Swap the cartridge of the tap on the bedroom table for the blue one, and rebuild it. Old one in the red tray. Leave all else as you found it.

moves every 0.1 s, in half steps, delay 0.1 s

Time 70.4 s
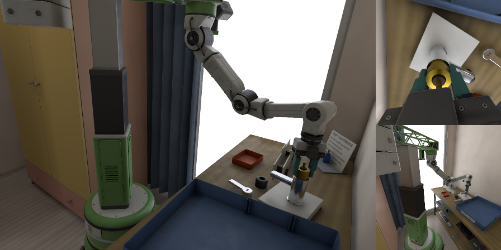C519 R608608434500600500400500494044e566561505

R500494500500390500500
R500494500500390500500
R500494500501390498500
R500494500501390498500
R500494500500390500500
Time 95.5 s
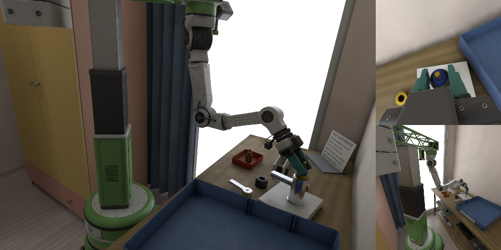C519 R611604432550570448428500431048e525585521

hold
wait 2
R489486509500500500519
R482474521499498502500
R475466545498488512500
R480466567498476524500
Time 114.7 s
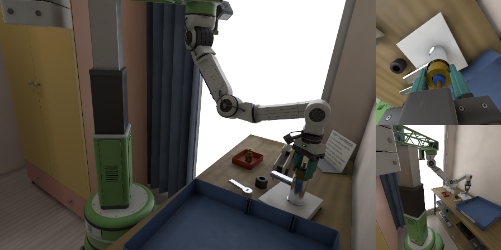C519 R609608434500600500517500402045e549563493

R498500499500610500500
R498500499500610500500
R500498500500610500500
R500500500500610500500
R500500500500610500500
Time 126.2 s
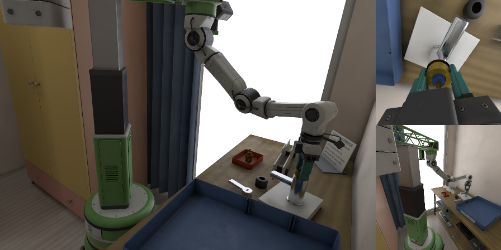C519 R608608434500600500527500596045e570558508

R500504500500532500500
R500504500500532500500
R500504500500530500500
R500504500500522500500
hold
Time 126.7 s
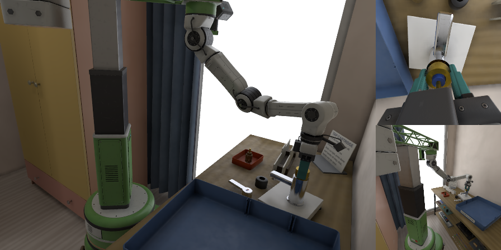C519 R608608434500600500552500586045e572558509

hold
R500502500500502500500
R500498500500500500519
hold
hold
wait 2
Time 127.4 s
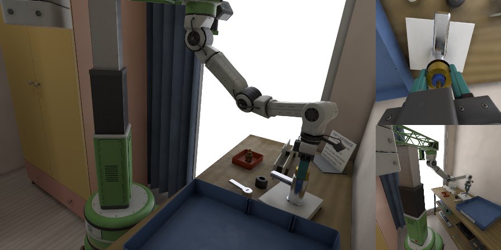C519 R609608434500600500553500585053e572558509

R500498500
hold
hold
R499496502500500500514
R499482502
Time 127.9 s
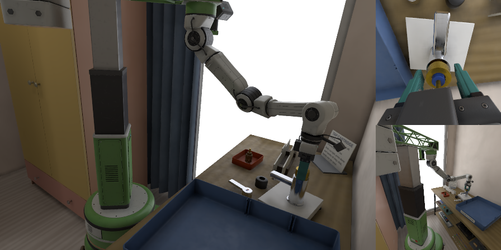C519 R609608434500600500553500585073e572557509

R499462502500496500500
R495434506497482497500e515492513
R489418517494464495500
R476430535488442493500
R465456551482424493500
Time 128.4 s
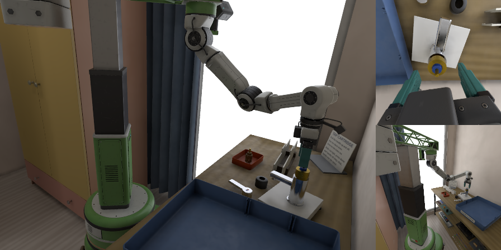C519 R606592438504600495531503595078e572559514

R461484559478416495500
R462508554477414496500
R467528545477412499500
R472538539476414501500
R476542538472416502500
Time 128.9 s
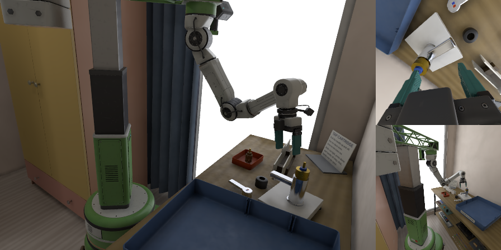C519 R597594451516597482456524586078e553577527

R476542538469416503500
R476540535466416506500
R476540535464418509500
R476540535463420510500
R476542538461422512500
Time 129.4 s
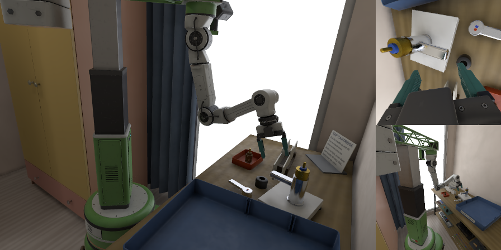C519 R591605460529591469410537522078e525588537

R475542539459422515500
R472544539456424515500
R470548542455426517500e384492538
R470554545453430518500
R474562543459438518500
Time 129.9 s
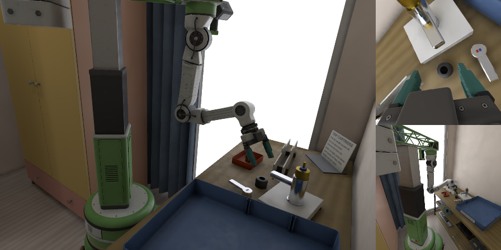C519 R584618471541581458416516448078e495587547

R480566533464450514500
R495556512479472509500
R510538495
R512518489
R504506495
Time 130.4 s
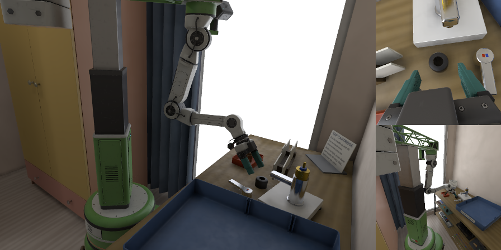C519 R583630474546577456430500428078e487585548

hold
hold
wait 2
R511514491
R518530481498500499500
R523538475
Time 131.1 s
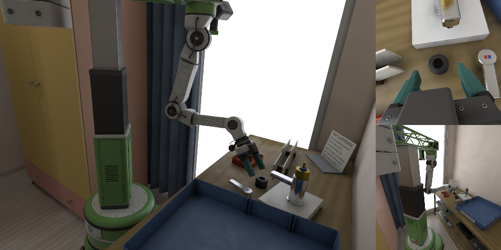C519 R585633472546577456430500428078e489586547

R523540475500500500462
R524536478
R517530483
R509516492
hold
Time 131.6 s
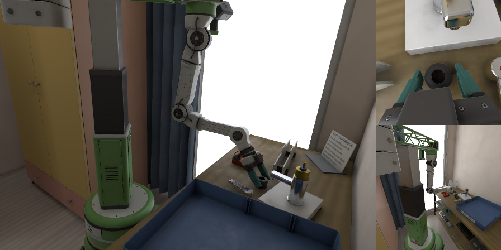C519 R590641467546577456430500428059e497588545

R500500500
R498500499500500500460
R498500499500500500490
R500500500500500500490
R500500500500500500490
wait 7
R500502500
hold
hold
R500484500
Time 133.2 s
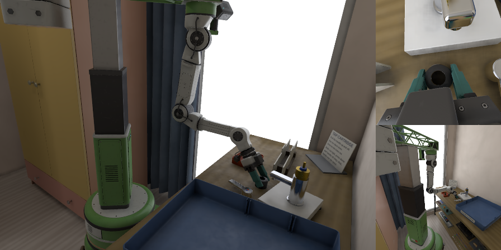C519 R590641467546577456430500428051e497588545

R500462500
R500430500
R500408500
R500394500
R500390500
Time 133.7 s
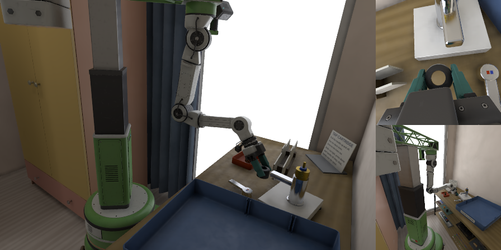C519 R590623467546577456430500428051e497588545

R500390500500502500500
R501390498
R502388494500502500500
R506390487
R519402469
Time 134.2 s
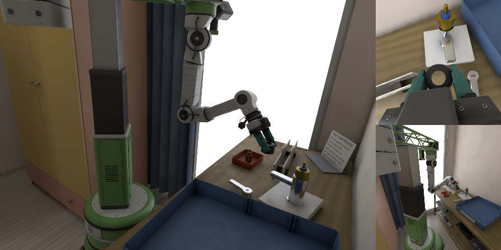C519 R590593466546577455429500429051e509589542

R532416446500502500500
R543440427
R549464413
R556484406499502502500
R556498406
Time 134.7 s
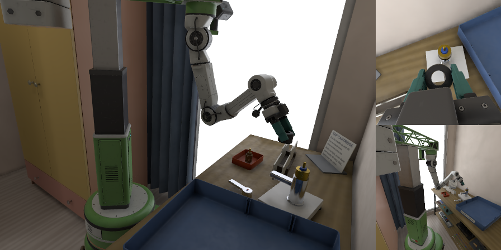C519 R601580447545577455429500430051e541583532

R551518415498502499500
R541536430
R525544458
R510540482
R501526498
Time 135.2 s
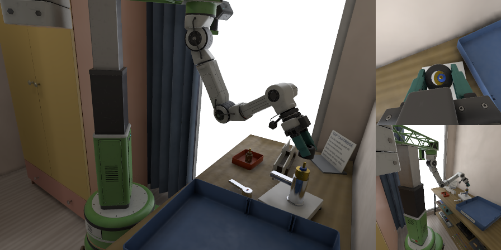C519 R610587432545577454428500430051e549579526

hold
R500502500
hold
R500500500
R500508500
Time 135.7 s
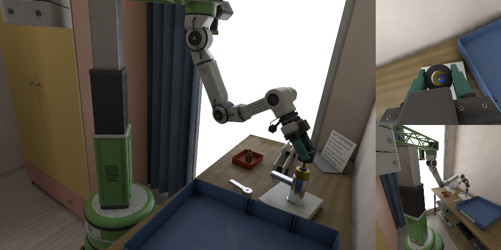C519 R610589432545577454428500431051e549579526

R500522500
R500536500
R499542502
R499538502
R500528500
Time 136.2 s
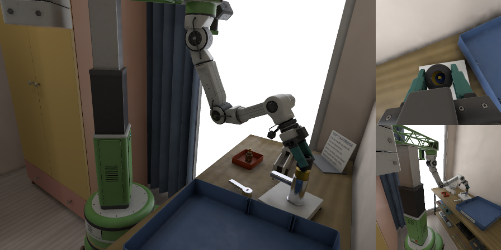C519 R610597432545577454428500430051e545581528

R500520500
R499518502
R500512500
hold
hold
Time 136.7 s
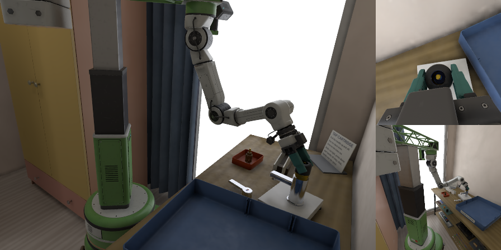C519 R611601432545577454428500430051e544582528

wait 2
R498512499
R498526499
R500536500502500501500
R500538500503500503500
R500534500505500504500
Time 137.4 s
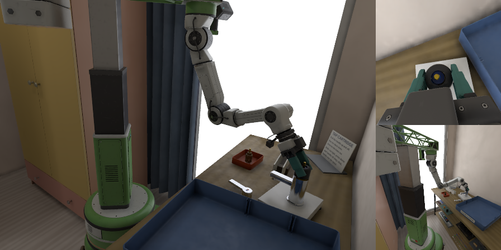C519 R611606432544577454428500430051e543582529

R500542500506500505500
R500546500
hold
hold
R500532500505500504500
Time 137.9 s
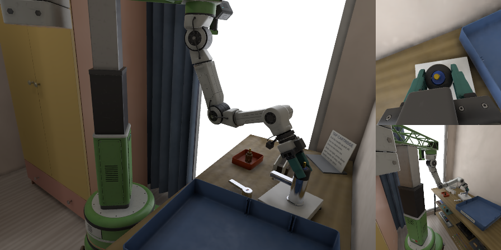C519 R611606432544577454428500431051e543582529

R500520500503500503500
R499508502502500501500
R497498500500500500500
R497496500
hold
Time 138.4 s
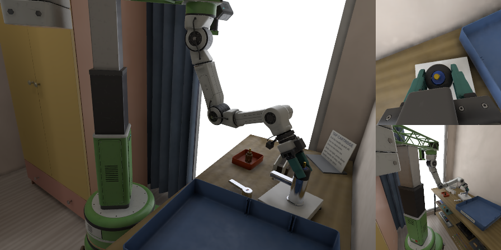C519 R611606432545577454428500430051e543582529

hold
hold
R499498502500500500519
R499500502
hold
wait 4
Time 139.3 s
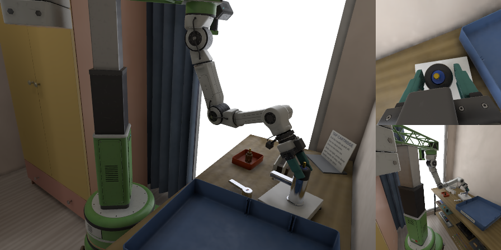C519 R610606432544577454428500430070e543582529

hold
R497496500
R491486508
R480472517
R463460532500502500500
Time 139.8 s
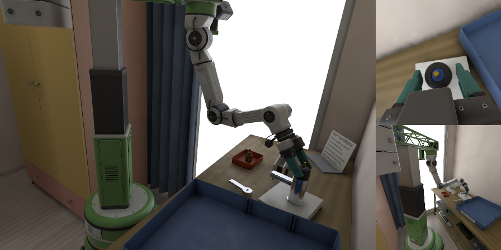C519 R608604434544577454428500430070e541583530

R443458543498502499500
R423482548498502499500
R410512545497504497500
R410540542497504497500
R414556540497504497500
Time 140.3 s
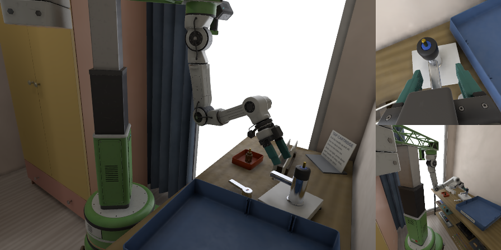C519 R589602445544575451426500433070e518588539

R417562537497506497500
R418562535497506497500
R418564535497504497500
R421564535498504496500
R431566529
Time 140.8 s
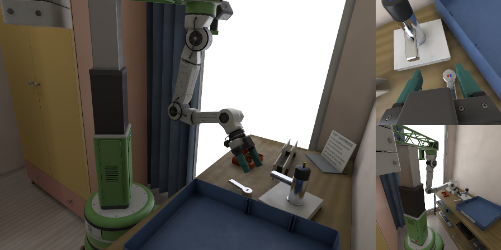C519 R567619455544573447423500436070e487585550

R449566517498502499500
R477554499
R502536486
R509518486
hold
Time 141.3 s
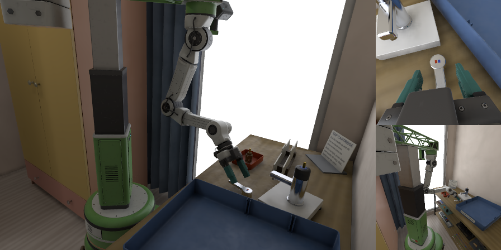C519 R561631455544572446422500437070e483584552

hold
hold
R508508494
R514518486
R520528480500502500500
R521532476
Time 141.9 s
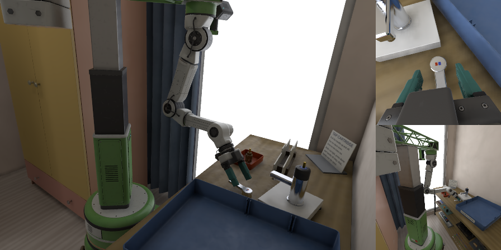C519 R563633453544572446422500437070e487585550

R519532474
R519528477500500500460
R515522482
R512518486
R506510492
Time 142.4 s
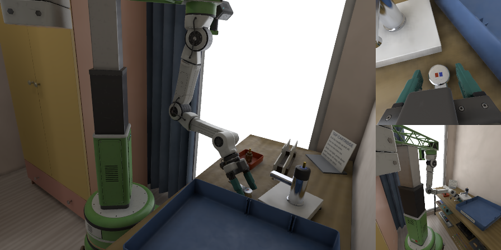C519 R568641447544572446422500437070e495587547

R503504497
hold
R500500500500500500460
R500500500500500500460
R500500500500500500490
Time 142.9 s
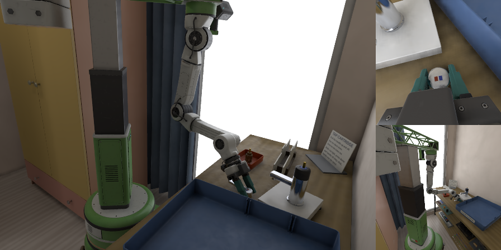C519 R569642446543572446422500438041e496587546

R500500500500500500490
R500500500500500500490
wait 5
R500482500
R500460500
R504432498
R511414496500498500500
R516400493
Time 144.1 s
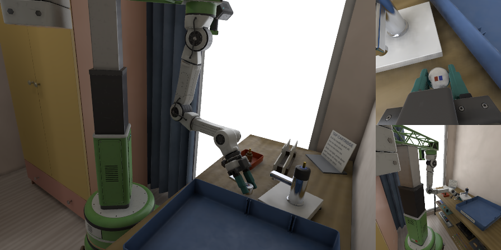C519 R569632446543572446422500437041e495587546

R519394493500498500500
R521394494500498500500
R521394494500498500500
R519394493500498500500
R521394491500496500500
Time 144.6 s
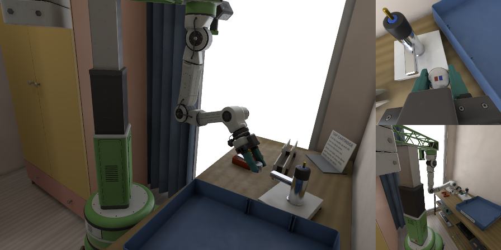C519 R575605445545572447423500436041e506589542

R525396489
R534402487500498500500
R558426478500498500500
R580452470
R594484466500498500500
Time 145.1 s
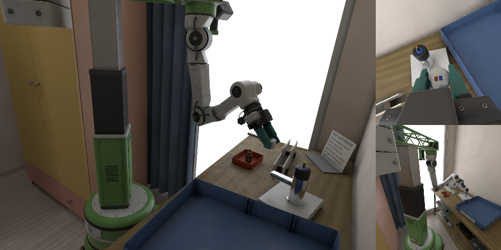C519 R585581440546572448425500434041e532586533

R595508465
R587530468500498500500
R577542474
R555540481
R533530489
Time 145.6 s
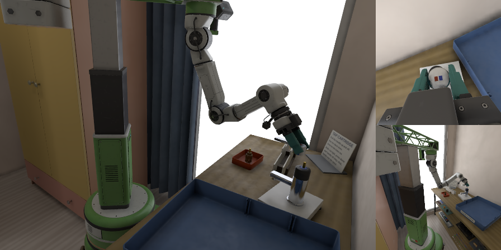C519 R608586432547572449426500433041e546581529

R514516496
hold
hold
hold
R500504500
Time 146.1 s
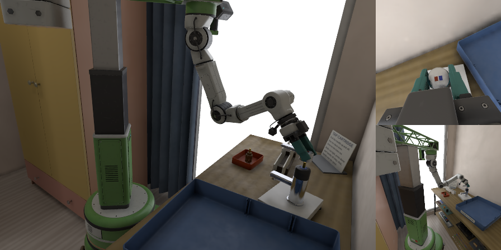C519 R611589431547572449426500433041e547581529

R500510500
R500514500500502500500
R500512500
R500512500
R497512500
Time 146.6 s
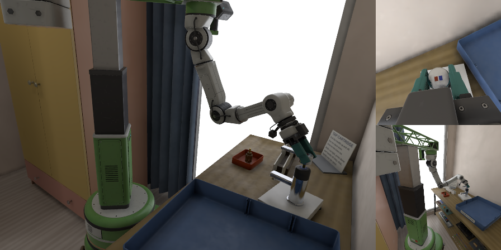C519 R611592431546572448425500434041e546581530

hold
hold
R500498500
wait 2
R500510500
R500520500
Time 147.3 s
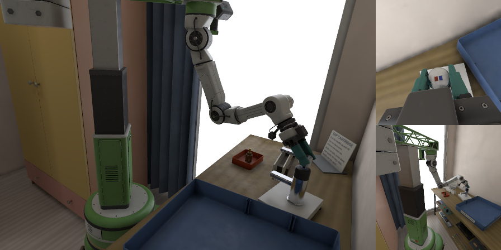C519 R611594431546572448425500433041e545582530

R500528500502500501500
R500530500503500503500
R500536500505500504500
R500546500506500505500
R500546500
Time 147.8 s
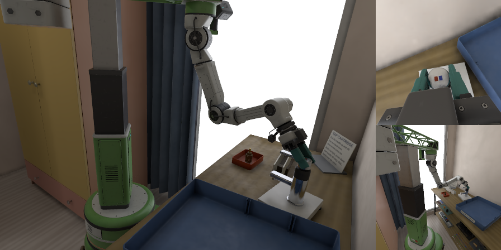C519 R611598431546572448425500434042e544582530

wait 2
R500528500
R500516500502498501500
R499506502
R499496502500500500500
R499494502498500499500
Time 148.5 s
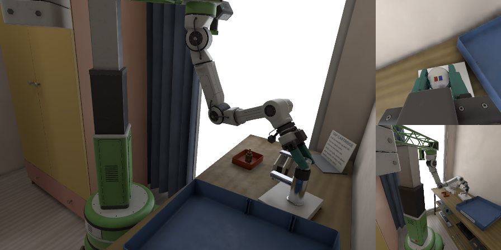C519 R611598431546572448425500434041e544582530

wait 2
R499496502
R499498502498498499519
hold
R499500502
hold
R500500500500500500500
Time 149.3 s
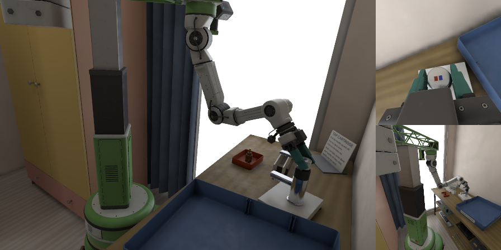C519 R611598431546572448426500433057e543582530

hold
R499496502
R491488508
R483474517500500500530
R471458531
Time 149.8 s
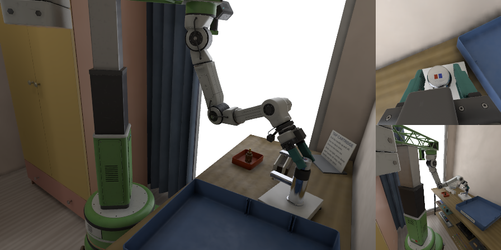C519 R609595433546572448425500433060e542583531

R465442541
R461436546
R461438543
R470452532
R481468523
